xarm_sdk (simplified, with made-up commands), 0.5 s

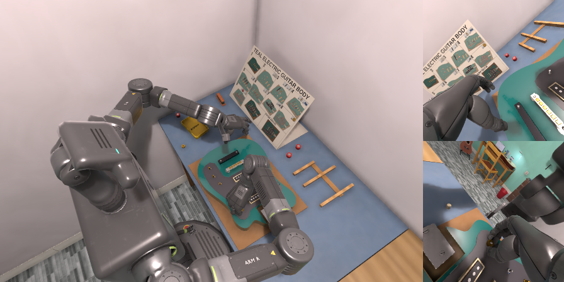R 317 -54 890, 0 0 -100, -95 -32 0, 12, tips 14 32 125, 24 60 126, 6 57 125, -10 41 66, -21 39 59. L 464 202 957, 0 0 -100, -100 9 0, 79, tips 16 2 125, 21 -92 126, 4 -92 126, -16 -136 106, -28 -60 108. Base. Camera 126 -319 1890, 21 50 -84, 86 -51 -9
right.set_servo_cartesian([316.8, -53.9, 889.8, 179.9, 0.0, -71.1])
right.set_gripper_position(102)
right.move_thumb(14.4, 32.1, 125.0)
right.move_index(23.8, 59.9, 126.1)
right.move_middle(6.4, 57.4, 125.5)
right.move_ring(-9.9, 40.5, 65.7)
right.move_little(-21.1, 38.9, 59.4)
left.set_servo_cartesian([463.6, 201.5, 957.3, 179.8, 0.0, -95.3])
left.set_gripper_position(699)
left.move_thumb(15.6, 2.2, 124.9)
left.move_index(21.0, -91.6, 125.8)
left.move_middle(3.9, -92.0, 125.6)
left.move_ring(-16.2, -136.2, 105.9)
left.move_little(-28.2, -59.9, 108.5)
base.move(0.0, 0.0, 0.0)

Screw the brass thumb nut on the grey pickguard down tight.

right.set_servo_cartesian([318.2, -54.1, 888.3, 179.8, -0.1, -110.1])
right.set_gripper_position(0)
right.move_thumb(16.9, 52.6, 118.4)
right.move_index(22.0, 48.9, 122.4)
right.move_middle(5.5, 48.8, 121.6)
right.move_ring(-9.9, 40.5, 62.7)
right.move_little(-20.2, 38.9, 56.3)
left.set_servo_cartesian([463.9, 201.2, 957.4, 179.8, 0.0, -95.3])
left.set_gripper_position(697)
left.move_thumb(15.9, 2.0, 125.2)
left.move_middle(3.9, -91.6, 125.6)
left.move_ring(-16.1, -136.2, 106.0)
left.move_little(-27.9, -60.8, 108.3)
base.move(0.1, 0.0, 0.0)
